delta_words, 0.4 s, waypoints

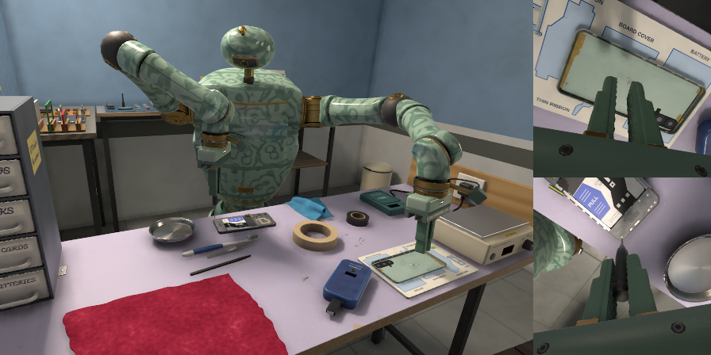R -119 324 781, -1 100 -1, -23 -1 -97, 11. L 363 365 614, 4 99 -11, -77 -4 -63, 12. Base. Camera 419, 2 34 94, 100 -5 0

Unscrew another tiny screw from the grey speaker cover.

R down 3 close 11 L right 0 B500500500
